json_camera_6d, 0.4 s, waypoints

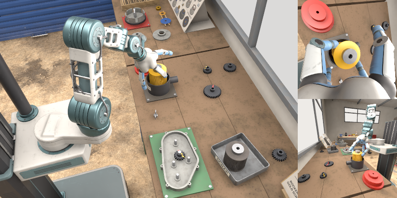R 38 -133 1329, 45 31 84, 66 52 -54, 75, tips 0 -47 156, 99 0 155, 0 48 157, -98 0 156. Camera 1024, -7 -67 -74
{"arm": {"position": [0.038, -0.133, 1.329], "rotation": [0.603, -0.797, -0.032, 0.660, 0.521, -0.542], "gripper": 0.075, "thumb": [0.000, -0.047, 0.156], "index": [0.099, 0.000, 0.155], "middle": [0.000, 0.048, 0.157], "ring": [-0.098, 0.000, 0.156]}}

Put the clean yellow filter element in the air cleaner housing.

{"arm": {"position": [0.039, -0.115, 1.347], "rotation": [0.602, -0.798, -0.032, 0.661, 0.520, -0.541], "gripper": 0.060, "thumb": [0.000, -0.030, 0.152], "index": [0.098, 0.000, 0.155], "middle": [0.000, 0.020, 0.149], "ring": [-0.099, 0.000, 0.155]}}
